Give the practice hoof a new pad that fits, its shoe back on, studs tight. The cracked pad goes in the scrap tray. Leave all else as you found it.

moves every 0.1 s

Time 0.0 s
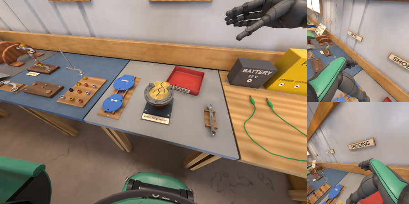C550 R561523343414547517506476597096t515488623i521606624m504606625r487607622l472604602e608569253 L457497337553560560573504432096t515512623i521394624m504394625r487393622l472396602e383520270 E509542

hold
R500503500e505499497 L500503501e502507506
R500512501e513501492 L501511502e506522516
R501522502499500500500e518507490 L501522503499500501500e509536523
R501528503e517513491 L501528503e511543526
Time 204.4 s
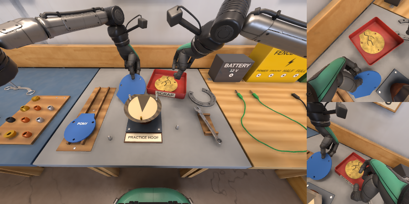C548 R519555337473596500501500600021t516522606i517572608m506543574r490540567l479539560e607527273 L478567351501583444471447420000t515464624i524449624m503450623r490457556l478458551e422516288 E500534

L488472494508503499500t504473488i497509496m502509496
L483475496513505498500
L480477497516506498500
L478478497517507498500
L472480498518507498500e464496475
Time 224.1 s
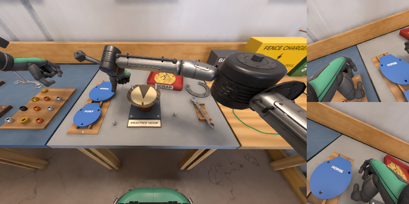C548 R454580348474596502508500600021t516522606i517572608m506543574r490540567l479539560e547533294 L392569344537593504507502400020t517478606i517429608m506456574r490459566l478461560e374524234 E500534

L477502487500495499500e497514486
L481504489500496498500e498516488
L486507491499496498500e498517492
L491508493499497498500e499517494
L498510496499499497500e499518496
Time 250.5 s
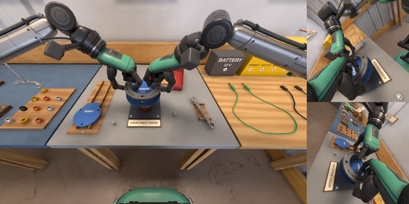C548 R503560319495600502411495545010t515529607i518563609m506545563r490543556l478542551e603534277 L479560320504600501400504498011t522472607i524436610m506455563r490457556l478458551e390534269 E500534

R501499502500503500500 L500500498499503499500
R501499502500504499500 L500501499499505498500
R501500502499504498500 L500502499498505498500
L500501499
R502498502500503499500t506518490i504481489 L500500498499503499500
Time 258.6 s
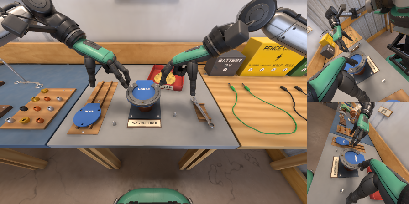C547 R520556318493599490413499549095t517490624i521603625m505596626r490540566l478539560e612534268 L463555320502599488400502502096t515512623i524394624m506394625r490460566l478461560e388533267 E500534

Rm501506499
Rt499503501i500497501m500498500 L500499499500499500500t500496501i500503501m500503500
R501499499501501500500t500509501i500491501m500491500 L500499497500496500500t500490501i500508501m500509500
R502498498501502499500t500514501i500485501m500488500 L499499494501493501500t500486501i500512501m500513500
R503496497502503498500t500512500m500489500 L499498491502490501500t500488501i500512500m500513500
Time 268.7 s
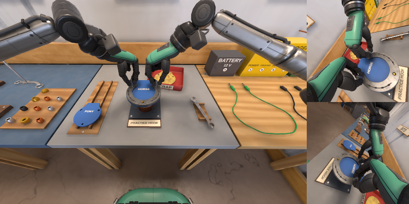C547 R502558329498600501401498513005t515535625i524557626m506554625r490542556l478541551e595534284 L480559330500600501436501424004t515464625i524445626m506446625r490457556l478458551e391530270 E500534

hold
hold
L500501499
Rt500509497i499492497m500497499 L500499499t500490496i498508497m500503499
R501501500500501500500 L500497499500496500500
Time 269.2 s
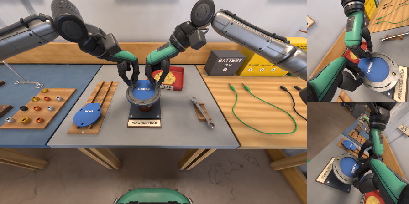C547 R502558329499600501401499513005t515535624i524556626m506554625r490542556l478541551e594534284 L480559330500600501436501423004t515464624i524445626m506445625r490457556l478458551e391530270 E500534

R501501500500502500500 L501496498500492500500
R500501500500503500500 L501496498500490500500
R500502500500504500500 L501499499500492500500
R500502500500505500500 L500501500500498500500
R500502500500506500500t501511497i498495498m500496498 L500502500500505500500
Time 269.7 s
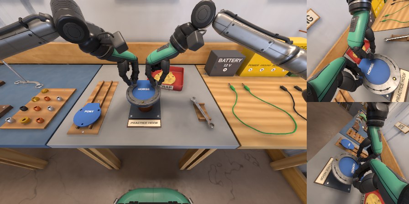C547 R502559329499600501402499520004t514535624i525555625m506554625r490542556l478541551e595533283 L480558330500600501444501417004t515464624i525445626m506445625r490457556l478458551e391529271 E500534

R500502500500505500500 L500502501500509500500
R501502500500505500500 L500502501500510500500
R501502500500504500500 L500502501500510500500
R500502500499503500500 L499502500500510500500
R500502501499503500500 L500502500500510500500
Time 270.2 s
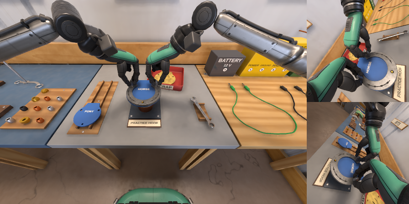C547 R503559329499600500404499527005t514536624i524556625m506554625r490542556l478541551e596533283 L480559330500600501430501428004t515464624i525445626m506445625r490457556l478458551e391531270 E500534

L500502500500509500500
Le499498499
R500501499500501500500 L500500500500502500500
hold
hold
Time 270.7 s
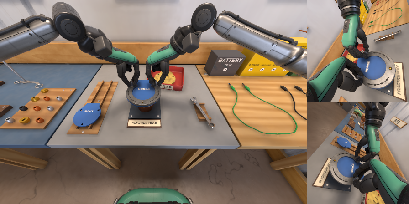C548 R503559329499600500404499529005t514536624i524557626m507555625r490542556l478541551e596533282 L480560330500600501425501433004t515465624i525445626m506446625r490457556l478458551e390531270 E500534

Rt501507498i499495498m500496498 L500500500t500493498i498506498m500502499
Rt500502499i500498499m500499499 Lt500497499i499502499m500501499
Rt500499500i500501500m500501500 Lt500501500i500499500m500499500
Rt500499500m500501500 Lt500501500i500499500m500498500
Rt500498500i499502500m500502500 Lt500501500i500498500m500497501
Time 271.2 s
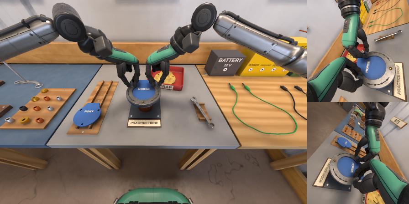C548 R503559329499600500404499529008t514535624i525558626m507556625r490542556l478541551e596533282 L480560330500600501425501433008t515467624i525443626m506444625r490457556l478458551e390531270 E500534

Rt500498500i500502500m500502500 Lt500502500i500498500m500497501
Rt500495500i500506500m500507500r500499501l500499501 Lt500505499i500493499m500493500r500501501l500501501
Rt501490500i500510500m500513500r501497503l500499504 Lt500510500i499487499m500488500r500500503l501502504
Rt501492500m500512500r500499506l500499503 Lt500508500i499490500r500501504l500501503
Rm500506500r500499505l501499506 Lt500504500r500503505l501502505
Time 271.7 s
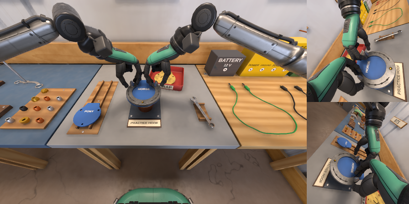C548 R503559329499600500404499529029t515525624i524569626m507570625r490540561l478540554e596533282 L480560330500600501425501433029t515476624i524431625m506432626r490458559l478459554e390531270 E500534

Rl501499504 Lr500502506l500500503
Rr500500502l501499504 Ll500500503
Rm500499500r500500502 Lr500500502l500500502
R500499500r500500502 L500499500r500500502
Rr500500502
R500498500r500500502 L500498500l501500501
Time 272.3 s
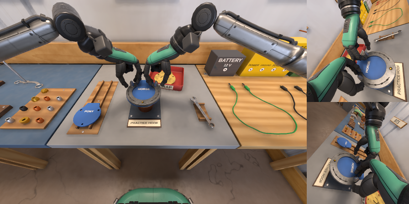C548 R503559329499600500404499529030t515524624i524569626m507569625r490540565l479539559e596533282 L480560330500600501425501433030t515476624i524430626m506431626r490460566l478460558e390531270 E500534

R500498500 L500498499
R500496500 L500496499
R500493499 L500493499l500501501
R500489499 L500489500
R501486500 L499487500
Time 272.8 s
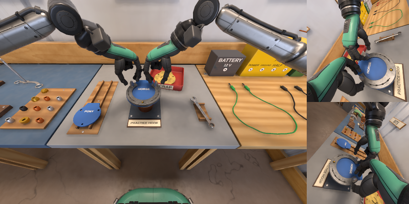C548 R503556329499600500404499529030t515524624i524569626m507569625r490540566l479539559e596532283 L480556330500600501425501433030t515476624i524430626m506431626r490459566l478461560e391530270 E500534

R505485500 L495486500
R510486500e505492496 L490485500
R517488500 L483487499
R520489499 L480490499
R515494499 L486494499
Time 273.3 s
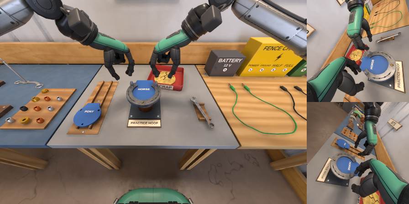C547 R509550329499600500404499529030t515524624i524569626m507569625r490540566l479539559e599529280 L474551330500600501425501433030t515476624i524430626m506431626r490459566l478461560e388529267 E500534

L494497500
hold
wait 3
R500499499
hold
R500499499
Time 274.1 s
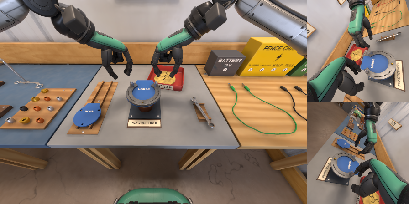C547 R510549329499600500404499529030t515524624i524569626m507569625r490540566l479539559e600529280 L472550330500600501425501433030t515476624i524430626m506431626r490459566l478461560e388528266 E500534

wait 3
Lt504498501i500496500m500499500
Lt527486498i502478500m500488503r500501507l501500501
Lt547466486i503454492m500456501r499493532l500500514
Lt546449469i503437475m499439492r494453553l492477540
Lt521441457i501453475m498438478r494408532l481436537
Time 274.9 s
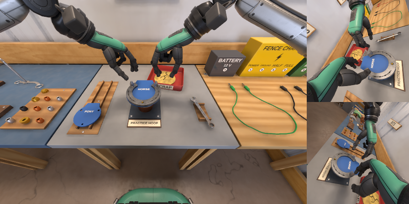C547 R510549329499600500404499529030t515524624i524569626m507569625r490540566l479539559e600529280 L472550330500600501425501433044t562445612i527384618m506389628r489451602l479460579e388528266 E500534

Lt494451462i499477484m498463480r494409501l481419508
Lt486470476i499492493l487441485
L500500499t495490491i499501501m499498498r499483488l497477485
Lt497505505i494522517m499522513r500506504
Lt494521513i491555528m499568514r502549517l501516511
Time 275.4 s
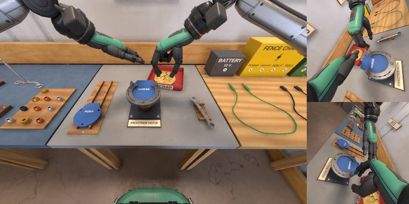C547 R510549329499600500404499529030t515524624i524569626m507569625r490540566l479539559e600529280 L472550329500600501425501433021t560399575i524366607m504359613r483363605l459380588e388529266 E500534

Lt483535513i492579520m501595481r506589495l511559512
Lt472544503i497569506m503575454r506582461l518578482
Lt473537495i501539497m502534455r504546447l515559463
Lt480525493i501514497l510521462
Lt490510497m500501493
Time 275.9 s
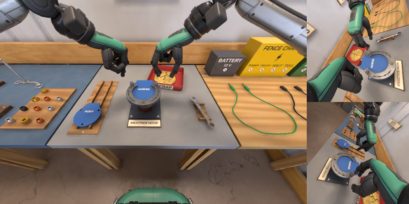C547 R510549329499600500404499529030t515524624i524569626m507569625r490540566l479539559e600529280 L472550329500600501425501433000t530448584i517450625m506456578r490459573l476461571e388529266 E500534

Lt494503497i500503499r500500497l501499493
Rt504502500i500504500m500501500 Lt497502499l500500498
Rt527513498i501522500m500513503r500500505l500500502
Rt547534486i502546492m500542502r498510535l500500514 Lt499501499
Rt547552469i502563475m499560493r494552553l492522540
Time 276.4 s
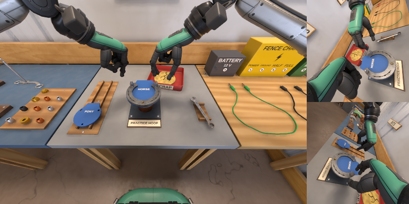C547 R510549329499600500404499529038t543537622i525593625m507586629r490539577l479538564e600529280 L472550329500600501425501433000t521456581i517452625m506457574r490460566l478461560e388529266 E500534

Rt521560457i501548475m498565475r493595530l482564536
Rt495549462i500523484m498542476r495588500l478580509
Rt487528478i500506494r499549482l486558488
Rt491508495i499497502m499504496r500514490l496522487
Rt497493507i493478517m499478515r500495504
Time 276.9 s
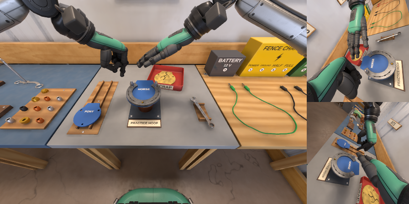C547 R510549329499600500404499529028t560602575i526639602m505651605r483638604l458618590e600529280 L472550329500600501425501433000t521456580i517452625m506457574r490460566l478461560e388529266 E500534

Rt494478513i490445527m499430519r502457516l502483510
Rt483465511i493422519m501401486r505414497l512441510
Rt471457501i497437507m502421457r506415460l519424480
Rt472464493m502464456r505450451l515444460
Rm501493479l510480466
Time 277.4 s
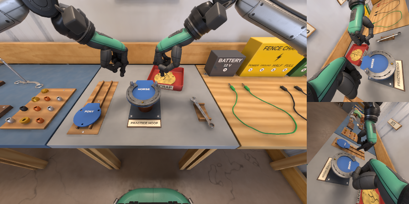C547 R510549329499600500404499529000t532556585i517555627m506544583r489541580l475540577e600529280 L472550329500600501425501433000t521456580i517452625m506457574r490460566l478461560e388529266 E500534

Rt490490495i500497499m501498493l503498487
Ri500497499m500500495r500500494l501500494
R497501501501502502500t498498499i501495498 L503501501501501498500
R493503502503505506500t499498500 L507503502504502495500
R489506503505508510500i501496499 L511505503507503492500
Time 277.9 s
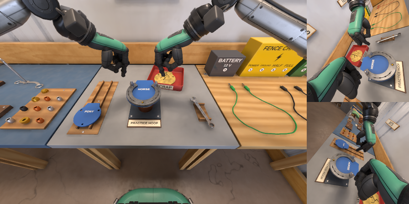C547 R509550330495600502405495532000t522545580i517549624m506544574r490540567l478539560e601530279 L474551330503600503425505434000t521456580i517452625m506457574r490460566l478461560e387529266 E500534

R487507504506511512500i500497499 L514506503509504489500
R485508504507513514500 L516507504510505488500
R484509505507513514500i500501500 L516508504510505487500
R485509504507512514500 L515508504509505488500
R487508504506511512500 L513507503508504490500
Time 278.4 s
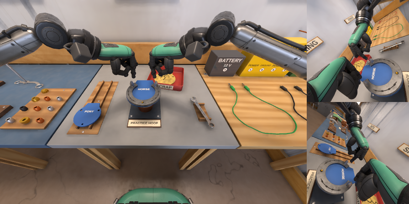C547 R500554333475595516418470548000t521544581i518547624m506544574r490540567l478539560e606536275 L482554333524595518423530444000t521456580i517452625m506457574r490460566l478461560e385536262 E500534

R491505502504507509500 L509505502506502493500
R496502500502503504500 L504502501503501496500
R499500500501501501500
hold
hold
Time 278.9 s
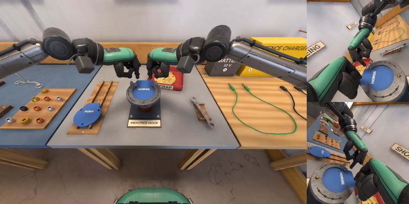C547 R498555333468592522424461552000t521544581i518548624m506544574r490540567l478539560e606538274 L485555333531592522424538447000t521456580i517452625m506457574r490460566l478461560e384538261 E500534

R500510493e503500497 L494509502
R499518487 L489517504
R500516489500501500500 L490515502
R503507495 L494506498
R507502497 L495501495
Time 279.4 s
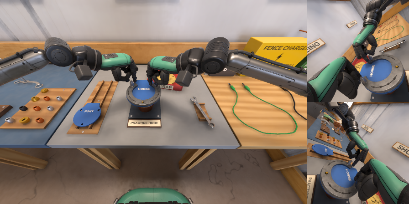C548 R498561330469592522424462553000t521544581i518548624m506544574r490540567l478539560e609539272 L481560334531592522424538447000t521456580i517452625m506457574r490460566l478461560e382539258 E500534

R509500496 L494500493
R514499503 L499500485
R518499509i499503501 L503500479e493495489
R521500505i500497499 L499500479i500503499
R519500495 L490500485i501506499
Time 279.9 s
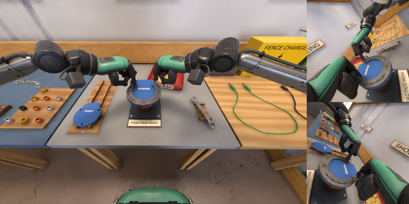C548 R505560331469592522424462553000t521544581i516554626m506544574r490540567l478539560e612539267 L480560327531592522424538447000t521456580i516444627m506457574r490460566l478461560e379537253 E500534

R507499494i501492498 L492499493i501507498
R495499499i500497499 L498499502i501506498
R486500497i500499500 L499500514i501503499
R482500492 L497501522i500499500
R477501493499499500500i500502501e488498514 L503499521i500498501
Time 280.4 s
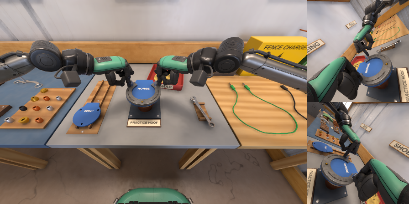C548 R505560330469592523425462553000t521544580i518542623m506544574r490540567l478539560e612539267 L478560328531593521424538447000t521457581i519460622m506457574r490460566l478461560e379538253 E500534

R477501502i499508503 L510499516
R491501508i499508503 L508499511i498489505
R505502503i499503501 L504500503
R517500504i499500500 L507500488i497487505
R521498508i500499500 L507499477i498491503
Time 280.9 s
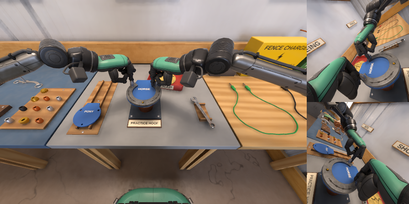C548 R500561329469593521424462553000t521544580i517549625m506544574r490540567l478539560e611539269 L480561332531593522424538447000t521457581i518455624m506457574r490460566l478461560e381538255 E500534

R520498502 L500499476i498492502
R518499493i501493498 L490499482i499497501
R507500493i501496499 L492499493
R496500501i500498499 L499499502i499501500
R486500498i500499500 L499500515i500503499
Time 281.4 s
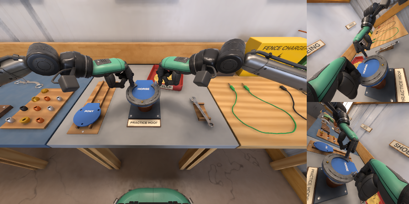C547 R507561330469592522424462553000t521544580i517548625m506544574r490540567l478539560e613539267 L478560326531592522424538447000t521456580i516443627m506457574r490460566l478461560e378538252 E500534

R481500492i500501500 L496500523i500503499
R477500493 L499500523i500503499
R478501504i499507503 L501501522i499497501
R489502509 L496502517i499497501
R501502504 L494502504i499499500
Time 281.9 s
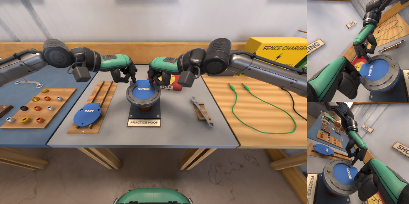C548 R499561329469593522424462553000t521544580i517549625m506544574r490540567l478539560e609540271 L481561333531593522424538447000t521456580i517451625m506457574r490460566l478461560e382539257 E500534

R514499503i500499500 L500498486i499500500
R521497506e509496490 L506497475i500500501
R521499502e511496487 L499499477i500501500
R518500495i500495499e512497485 L490501485i501506499
R507500493i501494498 L492500495i501506499
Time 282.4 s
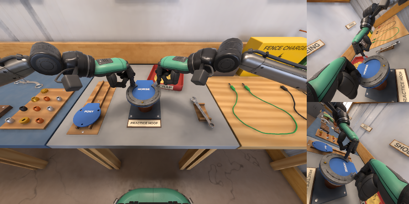C548 R507561330469592522424462553000t521544580i517550625m506544574r490540567l478539560e613539266 L479561326531592522424538447000t521456580i516447626m506457574r490460566l478461560e378538251 E500534

R496499500 L499500503i501506498
R486500497i500499500 L500500514i501504499
R482501492 L497500521
R478500495 L500500522i499499501e507499514
R480500506i499507503 L507500518i499494503
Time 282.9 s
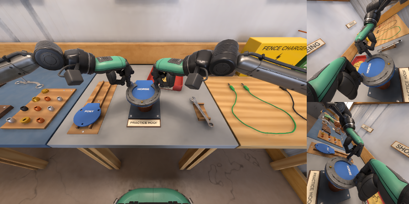C547 R501561328469592522424462553000t521544580i518542622m506544574r490540567l478539560e611539270 L478561331531593522424538447000t521457581i520465619m506457574r490460566l478461560e380538256 E500534

R491501507 L507500511i498490505
R505501502 L504500503i497486506
R517500504i500501500 L507500488i497488505
R521498508i499500500 L507499477i498491503
R521499503i500498499 L499500475i498491502
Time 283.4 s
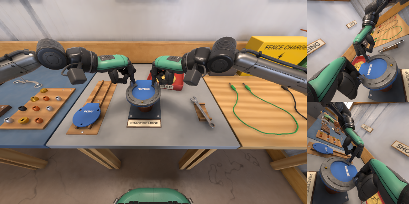C548 R501560329468592521424462553000t521544580i517553626m506544574r490540567l478539560e611539269 L480560330531592522424538447000t521456580i517449626m506457574r490460566l478461560e380537254 E500534

R519500493e513496484 L490500483
R507500493i501495499 L493499493i500502500
R496499500i500501500 L499499502
R486501498 L499501514i500502499
R482501492 L496501522i500501500
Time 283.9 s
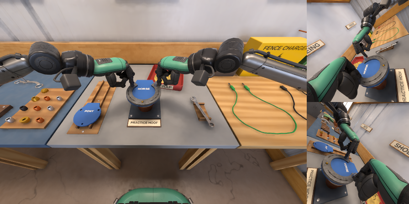C547 R506561330469592522424462553000t521544580i518545623m506544574r490540567l478539560e613538267 L479560326531592522424538447000t521456580i517448626m506457574r490460566l478461560e379538253 E500534

R478500494 L499501524i499498501
R479500506i499506503 L501501522i499497501
R488501509 L499501513
R502501502i499504502 L497500500i500503499
R515499501 L501498485
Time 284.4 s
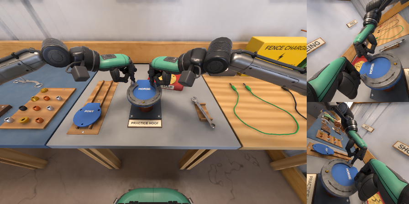C548 R500561329469593521424463553000t521544580i517549625m506544574r490540567l478539560e610539270 L480561332531593521424538447000t521456580i517453624m506457574r490460566l478461560e382538256 E500534

R521498507i500499500 L505498476
R521499504 L499500477i500501500
R519500495i501495499 L490500484i501505499
R507500493i501496499 L492499494i501506498
R495499500i500498499 L499499502i501505498
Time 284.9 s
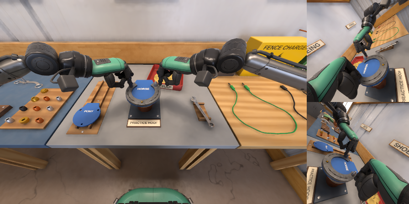C547 R507561330469592522424462553000t521544580i517549625m506544574r490540567l478539560e614539266 L478560326531592522424538447000t521456580i517451625m506457574r490460566l478461560e378538251 E500534

R486500498 L500501514
R482501491e493497509 L497501522
R478501493 L502499521i499494502e507499514
R478500503i498508504 L509499516i498489504
R491501508i499507503 L508500511i497486505
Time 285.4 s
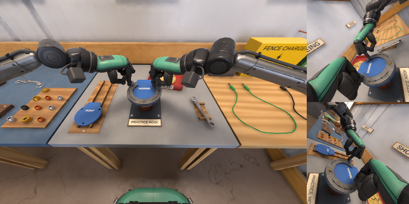C547 R500560329469593522424462553000t521544580i517547624m506544574r490540567l478539560e610539272 L480560332531593521424537447000t521458581i520465619m506457574r490460566l478461560e382538257 E500534

R505502503i500501501 L504500505
R518501505 L508500491i497483506
R522499509 L508499478i498489503
R520498502i500498499 L499499476
R516499493i501492498 L489499483i499498501
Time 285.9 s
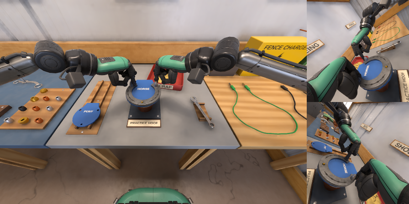C548 R505561331469593522424462553000t521544580i517551625m506544574r490540567l478539560e612538267 L480560327531592522424538447000t521456580i516446626m506457574r490460566l478461560e379537253 E500534

R506499494i501493498 L492499494
R496500501i500497499 L499500503
R486501498i500501500 L499501515i500502499
R481501491 L496501523i500502500
R477500494i500502501 L499501525i499500500
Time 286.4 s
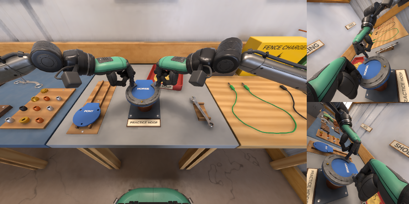C547 R503560328469592522424462553000t521543581i518544623m506544574r490540567l478539560e611539269 L480560328532593521424538448000t521456580i518454623m506457574r490460566l478461560e379538255 E500534

R479501506i499503501 L501501524i499496502
R489503510 L496502519i498494503
R502503504i499502501 L492504507i499498501
R514499503 L499500487
R520497507i500502501e508496491 L506497476i500501500
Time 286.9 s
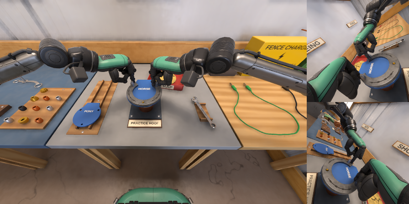C548 R500561328469593521424462553000t521544580i517547624m506544574r490540567l478539560e611539269 L480561332531593521424538447000t521456580i517451625m506457574r490460566l478461560e381538255 E500534

R515498509i500499500e505496494 L506498481
Ri501496499 L504500491i501505499
R501500500i501496499 Li501504499
Ri501496499 Li501504499
Ri501495498 Li500503499
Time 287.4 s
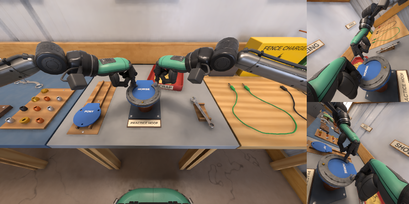C548 R505561332469593522424462553000t521544580i517550625m506544574r490540567l478539560e612538269 L481561327531592522424538447000t521456580i517451625m506457574r490460566l478461560e380538254 E500534

hold
R503500496i500496499 L496499497
R509500490i500496499 L488499493
R508499490 L488499494
R501499498i499500500 L498499498
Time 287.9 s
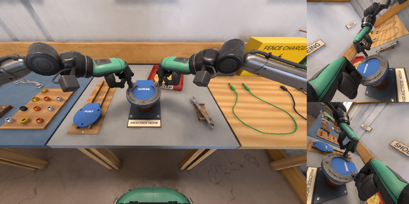C547 R507561330469592522424462553000t521544580i518545624m506544574r490540567l478539560e614538266 L478560326531592522424538447000t521456580i517453624m506457574r490460566l478461560e378538251 E500534

R492500500i500502501 L503500508i500499500
R485501494 L498501519
R479500491 L498500522i500499500
R474500496 L502501522i498492504
R474500498i499504501 L500501518
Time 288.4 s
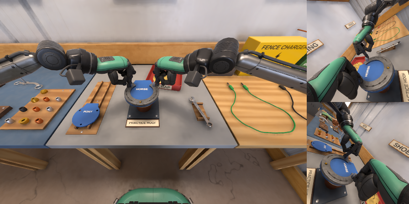C547 R503561331470592523425462554000t521544580i518541622m506544574r490540567l478539560e609539270 L480560330531593521424537447000t521457581i521471615m506457574r490460566l478461560e379539257 E500534

R480500493i499505502 L492501512i496482510
R489501493i498510504 L488503504i496478509e498496496
R500501504i498513505 L496503486i498490503
R512500509i497515506 L499499479i499496501
R517500503i497518507 L493500482i501505499
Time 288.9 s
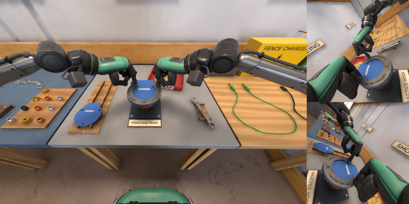C547 R504561330469593521424462553000t521542581i519537620m506544574r490540567l478539560e612539269 L481560328531592522424538447000t521456580i515442627m506457574r490460566l478461560e380538255 E500534

R511500500i497517506 L490501493i501507498
R500501501i498509503 L496501500i501505499
R491499500i500501500 L500500509i500502499
R483499492i500499500 L497500519i500501500
R478500491i500500501e492497511 L497500523i499500500
